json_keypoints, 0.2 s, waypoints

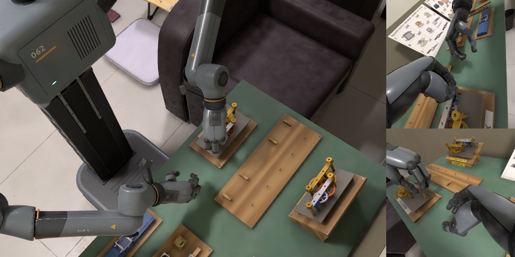R 440 20 63, -39 55 -74, 90 41 -16, 30, tips 17 23 123, 26 70 125, 6 70 125, -15 71 121. L 439 149 88, 3 -3 -100, -68 73 -4, 2, tips 23 -38 122, 24 -56 124, 6 -58 124, -13 -42 57. Base. Camera 793 -230 1158, -35 32 -88, 75 66 -7
{"right": {"points": [486.3, -46.6, 152.0, 417.1, 9.2, 67.6, 461.9, 30.0, 59.4], "thumb": [17.1, 23.5, 123.5], "index": [25.6, 69.8, 124.7], "middle": [5.6, 70.1, 124.5], "ring": [-14.7, 70.6, 121.2]}, "left": {"points": [436.2, 152.8, 207.8, 431.6, 157.1, 87.5, 446.8, 140.9, 88.4], "thumb": [22.5, -38.0, 122.0], "index": [24.3, -55.7, 123.7], "middle": [5.6, -57.7, 123.5], "ring": [-13.4, -41.8, 57.2]}, "base": [0.0, 0.0, 0.000]}

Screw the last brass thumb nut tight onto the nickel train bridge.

{"right": {"points": [486.1, -45.5, 152.8, 417.5, 9.6, 67.4, 462.6, 30.1, 59.2], "thumb": [17.1, 23.2, 123.5], "index": [25.5, 69.3, 124.9], "middle": [5.6, 69.6, 124.6], "ring": [-15.0, 70.1, 121.2]}, "left": {"points": [437.1, 152.4, 209.1, 431.1, 156.3, 88.8, 450.0, 143.8, 89.6], "thumb": [23.2, -36.8, 122.3], "index": [24.3, -56.9, 123.8], "middle": [5.6, -58.9, 123.6], "ring": [-13.3, -41.8, 57.1]}, "base": [0.1, 0.0, 0.000]}
